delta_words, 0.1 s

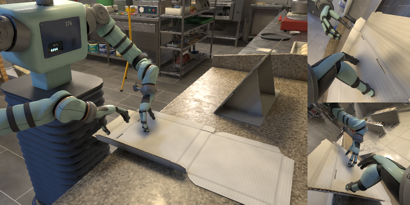R -133 441 696, 32 93 20, 76 -37 53, 61, tips 15 6 105, 18 79 105, 3 78 105. L -22 503 811, 26 96 -11, 32 2 95, 81, tips 13 10 104, 18 -86 105, 4 -87 105. Base. Camera 516, -1 45 89, 100 1 0

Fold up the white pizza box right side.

R right 17 up 1 away 8 tipnear 6 ccw 2 tipleft 2 open 20t498484498i500510499m500511500 L right 3 up 9 away 9 tipnear 3 ccw 1 tipleft 2 close 21t500486501i500510500m499512500 B500500500
